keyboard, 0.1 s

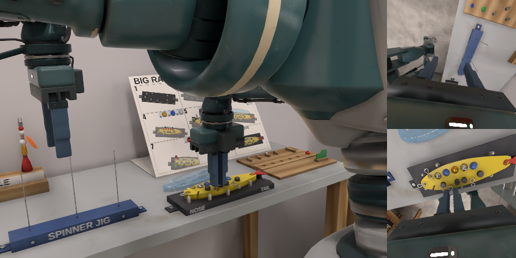R 45 285 713, 0 100 0, 87 0 50, 10. L -216 140 520, 0 100 0, -53 0 85, 63. Base. Camera 341, -1 23 97, 100 3 0

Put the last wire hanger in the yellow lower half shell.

R> d1 f2 s1 q1 x2
